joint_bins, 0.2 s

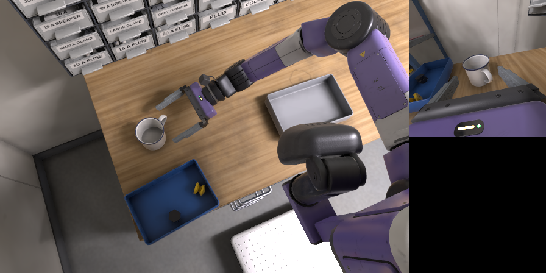R joints 18 88 -140 85 -134 -37 30, 781 338 70, -8 94 -34, 100 9 0, 110. Torso joints 442. Camera 423 368 988, 28 -12 -95, -39 -92 0

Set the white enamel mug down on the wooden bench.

139 143 125 141 127 123 131 254 125
